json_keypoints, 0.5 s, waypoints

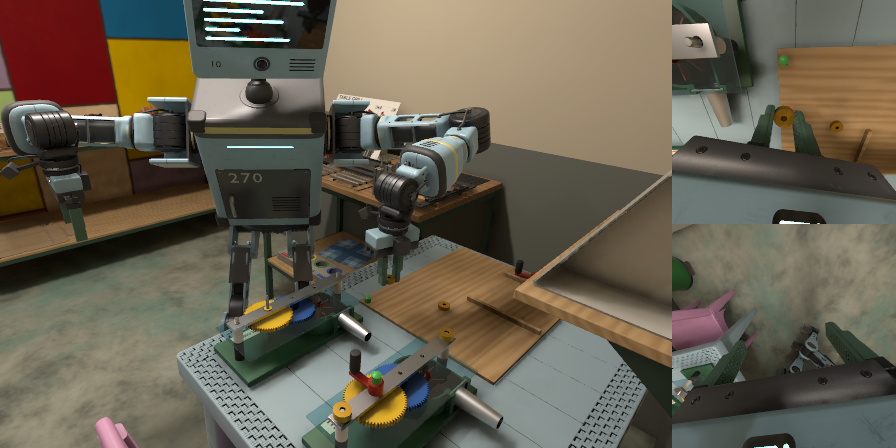R 393 -388 932, 1 0 -100, -81 -58 -1, 110. L 467 299 825, -1 0 -100, -38 92 1, 26. Base. Camera 1263 96 1308, -91 9 -40, 9 100 2
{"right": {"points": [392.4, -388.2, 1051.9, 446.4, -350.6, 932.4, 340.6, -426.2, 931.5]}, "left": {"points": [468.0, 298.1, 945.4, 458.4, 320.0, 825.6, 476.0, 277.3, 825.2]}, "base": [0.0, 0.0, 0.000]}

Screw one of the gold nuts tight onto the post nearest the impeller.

{"right": {"points": [392.4, -388.3, 1051.5, 446.3, -350.7, 931.9, 340.6, -426.3, 931.1]}, "left": {"points": [455.3, 214.1, 974.5, 437.9, 220.9, 854.6, 471.7, 207.6, 854.4]}, "base": [-0.1, 0.1, 0.000]}
